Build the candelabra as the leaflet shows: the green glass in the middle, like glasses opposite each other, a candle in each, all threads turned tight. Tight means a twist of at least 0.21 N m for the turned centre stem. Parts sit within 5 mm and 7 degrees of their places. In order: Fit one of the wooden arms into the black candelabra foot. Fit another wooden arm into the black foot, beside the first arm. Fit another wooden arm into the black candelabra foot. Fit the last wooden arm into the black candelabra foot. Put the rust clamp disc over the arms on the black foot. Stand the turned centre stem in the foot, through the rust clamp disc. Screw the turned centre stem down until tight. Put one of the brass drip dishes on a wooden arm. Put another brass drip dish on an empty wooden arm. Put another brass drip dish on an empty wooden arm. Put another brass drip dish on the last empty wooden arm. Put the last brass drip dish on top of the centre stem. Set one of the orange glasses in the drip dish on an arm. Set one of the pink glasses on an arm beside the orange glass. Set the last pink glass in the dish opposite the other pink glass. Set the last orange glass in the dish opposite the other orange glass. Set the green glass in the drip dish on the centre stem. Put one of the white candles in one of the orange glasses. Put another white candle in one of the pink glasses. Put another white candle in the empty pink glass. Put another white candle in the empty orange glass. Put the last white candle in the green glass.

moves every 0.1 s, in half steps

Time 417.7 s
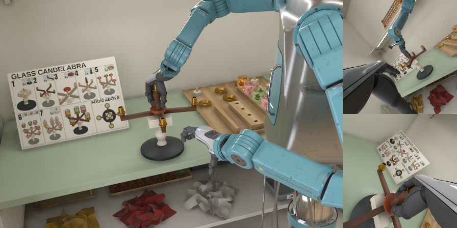C527 R476648570500600500437500578021t514528624i523565625m507564625e531573607 L509651489467584543552554433096t515512623i521394624m504394625e592628408

R497498499501612502500i500498499e460530421
R497498499501612502500
R496498500503612501500
R497498502502602499500t503507499m500498500
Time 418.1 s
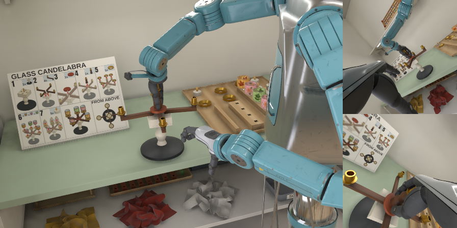C527 R476648570500600500515500599021t513528624i524565625m507564625e524581591 L509651489467584543552554433096t515512623i521394624m504394625e592628408

R498498501500574500500t501502500i500499500m500499500e488510451
R498498501501544502500t500499500i500501500m500501500
R498498501501520502500t501499499i500502500
R498500501t501498499i500503500m500502499
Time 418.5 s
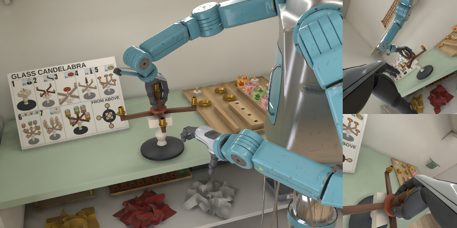C527 R476648570500600500550500587025t512526624i524566625m507565625e522582583 L509651489467584543552554433096t515512623i521394624m504394625e592628408

Rt501498500i500503500m500503499
Rt501496500i500504500m500506500
Rt502496500
R500500500500488500500t502498500
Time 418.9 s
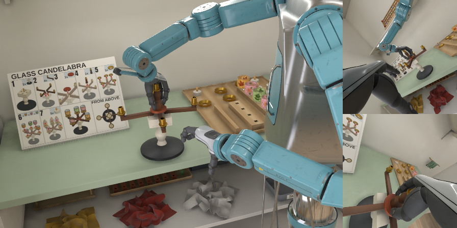C527 R476648570500600501550500586033t514522624i524571625m507570625e522582583 L509651489467584543552554433096t515512623i521394624m504394625e592628408

R500500500500466500500
R500500500499438498500
R498500501499414498500
R501500502500398500500e518470567
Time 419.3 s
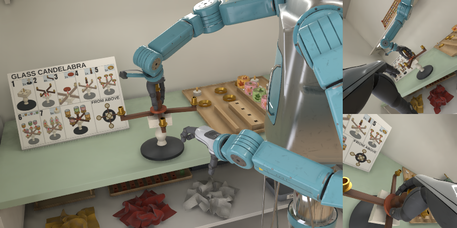C527 R476648570500600500519500598035t515521624i524571625m507571625e524580591 L509651489467584543552554433096t515512623i521394624m504394625e592628408

R501500502500392500500
R502500499499390498500
R501500497499390498500e540466574
R502500499499390498500
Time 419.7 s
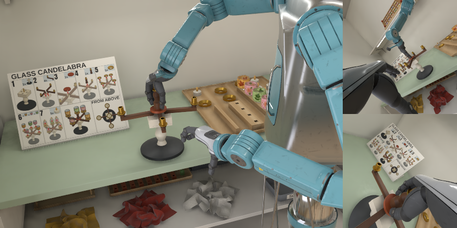C527 R476648570500600500433500575035t515521624i524571625m507571625e531573607 L509651489467584543552554433096t515512623i521394624m504394625e592628408

R500500500499390498500e555474572
R500500500499390498500t500505500i500497500m500495500
R500500500500392500500e544468548
R500500500498408501500t500505500i500497501m500495500
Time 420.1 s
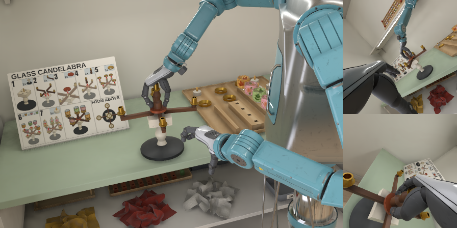C527 R476648570501600501401501511030t515524624i524570625m507569625e542567620 L509651489467584543552554433096t515512623i521394624m504394625e592627408

R498500501497438499500t500504500i500497501m500495500
R498500501499478498500t500504500i500496500m500498500
R500500500500520500500t500499500i500494500m500501500
R500500500500558500500t500501500i500499500m500499500
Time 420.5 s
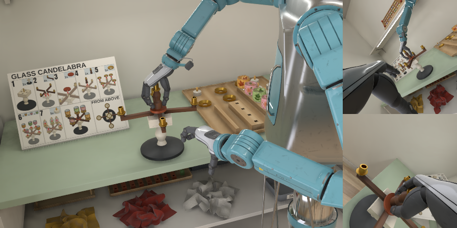C527 R476648570501600501403501477024t515527625i524566626m507566626e544565622 L509651489467584543552554433096t515512623i521394624m504394625e592628408

R498500501500588500500t501505499i500498499m499496499e474530474
R498500501501604502500t501510498i499496498m499494498e458528456
R500500500501610502500t501511497i499494498m500494497e448526440
R499500498501612502500m500497499
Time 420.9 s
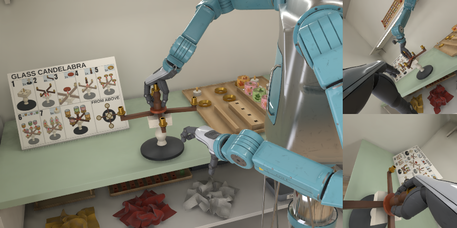C527 R476648570501600500409501542021t514528624i524565625m506563625e536571613 L509651489467584543552554433096t515512623i521394624m504394625e592628408

R497500499501612502500e448526421
R497498499501612502500
R497498499501612502500t504511498m500497499
R497498499501610502500e468528423
